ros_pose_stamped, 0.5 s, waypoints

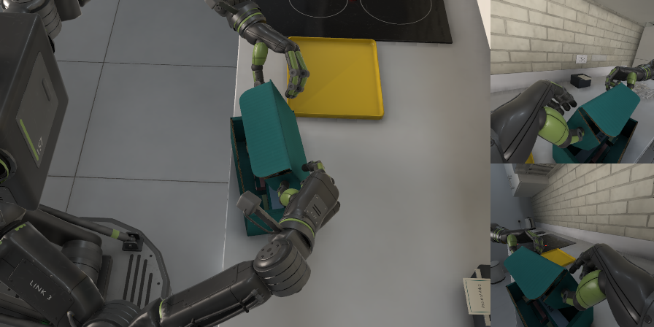R 570 -107 154, -23 76 -61, 77 53 37, 19, tips 14 22 124, 16 69 124, 6 44 73, -10 40 65, -22 39 59. L 533 85 157, 6 -78 -62, -91 21 -36, 39, tips 14 -19 124, 21 -72 125, 4 -73 124, -13 -70 122, -28 -72 109. Base. Camera 506 -711 1023, -2 58 -81, 100 5 0
right_pose: {position: {x: 0.5703, y: -0.1071, z: 0.1536}, orientation: {x: -0.348, y: -0.827, z: -0.340, w: 0.281}}
right_gripper: {position: 0.0186}
right_thumb: {thumb_x: 0.0142, thumb_y: 0.0225, thumb_z: 0.1236}
right_index: {index_x: 0.0158, index_y: 0.0685, index_z: 0.1243}
right_middle: {middle_x: 0.0063, middle_y: 0.0435, middle_z: 0.0728}
right_ring: {ring_x: -0.0100, ring_y: 0.0403, ring_z: 0.0648}
right_little: {little_x: -0.0217, little_y: 0.0391, little_z: 0.0585}
left_pose: {position: {x: 0.5334, y: 0.0853, z: 0.1566}, orientation: {x: 0.498, y: -0.749, z: 0.382, w: 0.212}}
left_gripper: {position: 0.0389}
left_thumb: {thumb_x: 0.0144, thumb_y: -0.0190, thumb_z: 0.1240}
left_index: {index_x: 0.0209, index_y: -0.0724, index_z: 0.1252}
left_middle: {middle_x: 0.0038, middle_y: -0.0735, middle_z: 0.1245}
left_ring: {ring_x: -0.0127, ring_y: -0.0699, ring_z: 0.1220}
left_little: {little_x: -0.0280, little_y: -0.0717, little_z: 0.1095}
base: {forward: 0.0000, left: 0.0000, turn_left: 0.000}

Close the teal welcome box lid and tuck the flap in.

right_pose: {position: {x: 0.5488, y: -0.1153, z: 0.1350}, orientation: {x: -0.297, y: -0.847, z: -0.400, w: 0.186}}
right_thumb: {thumb_x: 0.0146, thumb_y: 0.0226, thumb_z: 0.1245}
right_index: {index_x: 0.0148, index_y: 0.0704, index_z: 0.1253}
right_middle: {middle_x: 0.0063, middle_y: 0.0434, middle_z: 0.0731}
right_ring: {ring_x: -0.0099, ring_y: 0.0402, ring_z: 0.0655}
right_little: {little_x: -0.0211, little_y: 0.0392, little_z: 0.0593}
left_pose: {position: {x: 0.5093, y: 0.0819, z: 0.1373}, orientation: {x: 0.452, y: -0.777, z: 0.424, w: 0.110}}
left_gripper: {position: 0.0265}
left_thumb: {thumb_x: 0.0156, thumb_y: -0.0260, thumb_z: 0.1230}
left_index: {index_x: 0.0209, index_y: -0.0671, index_z: 0.1241}
left_middle: {middle_x: 0.0038, middle_y: -0.0695, middle_z: 0.1243}
left_ring: {ring_x: -0.0127, ring_y: -0.0661, ring_z: 0.1220}
left_little: {little_x: -0.0270, little_y: -0.0671, little_z: 0.1095}
base: {forward: 0.0000, left: -0.0001, turn_left: 0.000}
